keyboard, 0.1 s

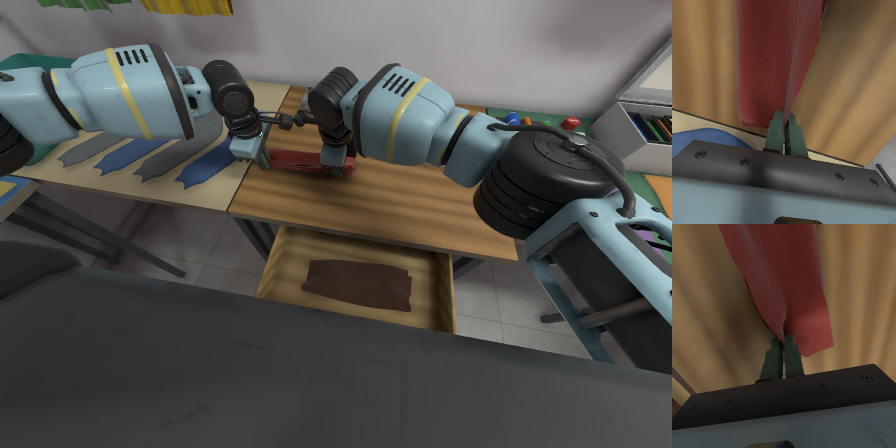R 6 432 408, 4 99 16, 21 -17 96, 5. L -184 434 434, 2 99 16, -19 17 -97, 5. Base. Head 10 60. Camera 1239, 0 87 50, 100 0 0

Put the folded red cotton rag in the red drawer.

R> r7 w2 z2 L> r8 w2 i1 x5
